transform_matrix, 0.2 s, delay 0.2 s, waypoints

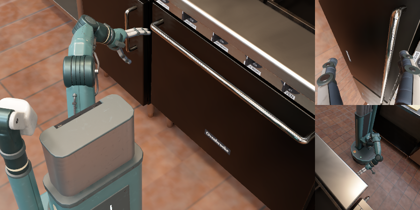R 363 -487 695, -19 -77 -61, -4 -61 79, 106, tips 0 -63 122, 10 63 123, -10 63 123. Camera -682 328 1807, 51 -45 -73, -64 -77 2
matrix: 0.980 -0.045 -0.191 0.363 -0.178 -0.610 -0.772 -0.487 -0.082 0.791 -0.606 0.695; gripper: 0.106; thumb: 0.000 -0.063 0.122; index: 0.010 0.063 0.123; middle: -0.010 0.063 0.123

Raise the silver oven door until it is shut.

done
